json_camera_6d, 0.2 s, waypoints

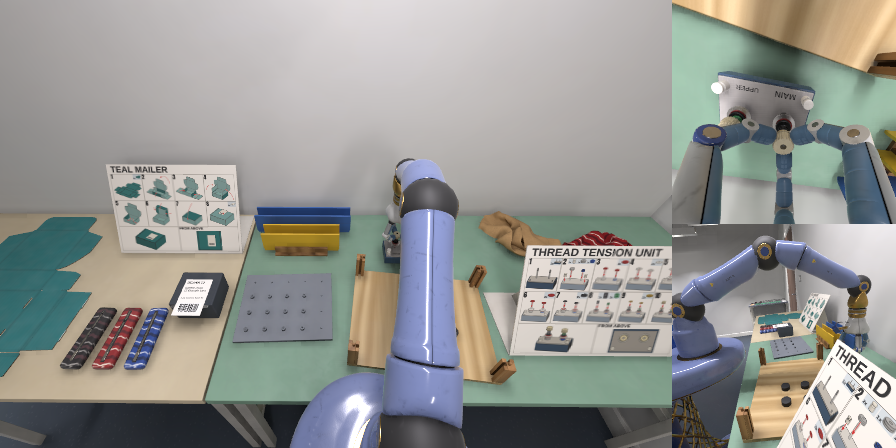R 198 42 976, 0 73 69, -94 -23 25, 18, tips 0 -18 132, 14 8 132, -15 9 132. Base. Camera 788, 0 -72 -69
{"arm": {"position": [0.198, 0.042, 0.976], "rotation": [-0.342, 0.646, -0.683, -0.940, -0.232, 0.251], "gripper": 0.018, "thumb": [0.000, -0.018, 0.132], "index": [0.014, 0.008, 0.132], "middle": [-0.015, 0.009, 0.132]}, "base": [0.000, 0.000, 0.000]}

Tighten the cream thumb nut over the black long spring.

{"arm": {"position": [0.199, 0.042, 0.977], "rotation": [-0.737, 0.466, -0.489, -0.676, -0.500, 0.541], "gripper": 0.003, "thumb": [0.000, -0.013, 0.129], "index": [0.007, 0.004, 0.126], "middle": [-0.006, 0.004, 0.127]}, "base": [0.000, 0.000, 0.000]}
